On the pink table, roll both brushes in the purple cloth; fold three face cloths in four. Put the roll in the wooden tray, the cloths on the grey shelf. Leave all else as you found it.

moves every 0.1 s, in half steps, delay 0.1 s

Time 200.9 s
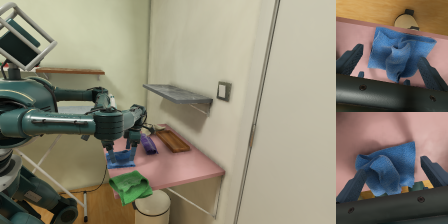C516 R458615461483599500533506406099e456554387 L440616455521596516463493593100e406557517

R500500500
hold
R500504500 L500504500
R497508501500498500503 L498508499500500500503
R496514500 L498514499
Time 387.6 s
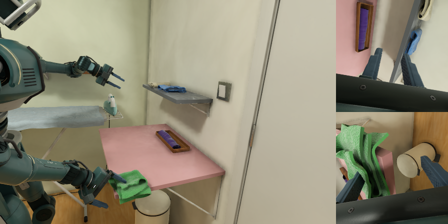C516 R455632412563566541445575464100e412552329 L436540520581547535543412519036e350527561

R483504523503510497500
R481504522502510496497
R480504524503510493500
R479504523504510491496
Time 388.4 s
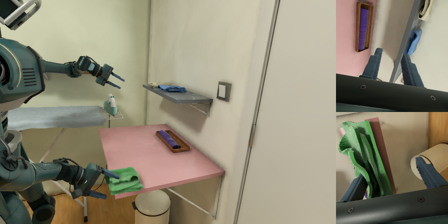C516 R448632421578552535453586479084e408565337 L436540520581547535543412519036e350527561

R478504499506504487500
R482504496502502490500
R488504497502500495500
hold
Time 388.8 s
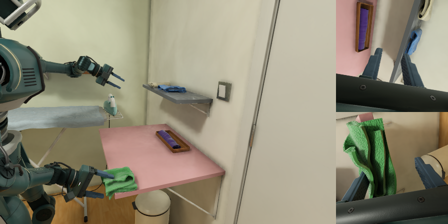C516 R445632421583543535460590484080e405569338 L436540520581547535543412519036e350527561

R498504499499500502500
R498502499
hold
hold
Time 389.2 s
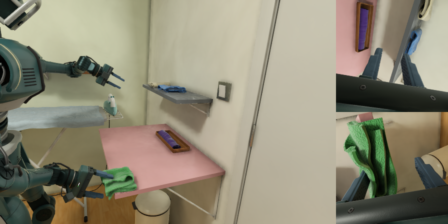C516 R445632421583543535460590484080e405569338 L436540520581547535543412519036e350527561

R501492498501500498503
R502482496503498493506
R504482495505498485500
R509486495508498477500
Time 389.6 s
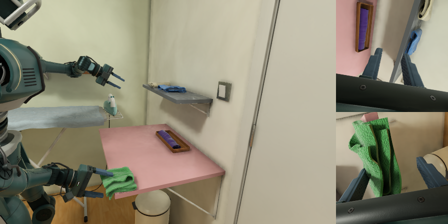C516 R446629420585537536466593485086e405568337 L436540520581547535543412519036e350527561

R511490494512498473500
R512496492512498473500
R510498492513500471500e497518516
R507496494512500473492
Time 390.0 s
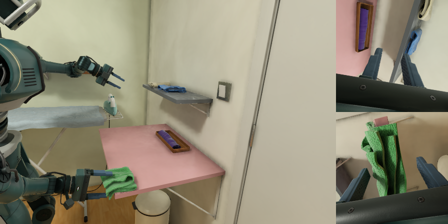C516 R448628418591515539486599494086e403572339 L436540520581547535543412519036e350527561

R503492497508500482500
R498492499503500493484
R498490499502500496500
R500486500502500496476
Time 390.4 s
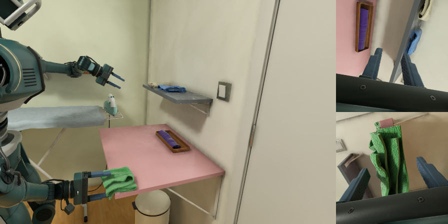C516 R448626418591505540495600498084e403573340 L436540520581547535543412519036e350527561

R498484499
R496486498501500498478
R496488498
R496490498500500500488
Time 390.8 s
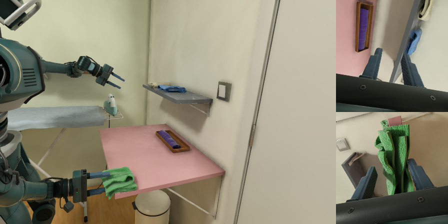C516 R448623418592503540497600499053e403572339 L436540520581547535543412519036e350528561

R496490498499500502500
R496490498498500504496
R498492499498500505500
hold
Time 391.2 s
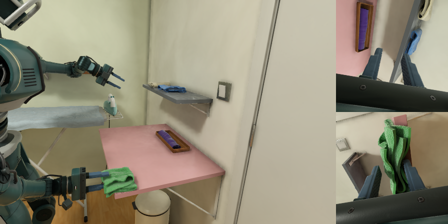C516 R447621417591506540494600497041e403570337 L436540520581547535543412519036e350528561

R500498500
R500498500
hold
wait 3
R503502497
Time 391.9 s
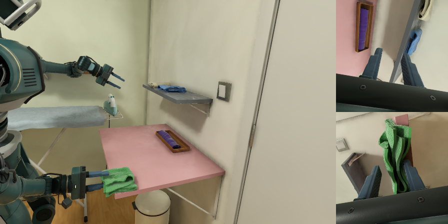C516 R447621417591507540494600497041e403570337 L436540520581547535543412519036e350528561

R506504496
R506504496
hold
hold
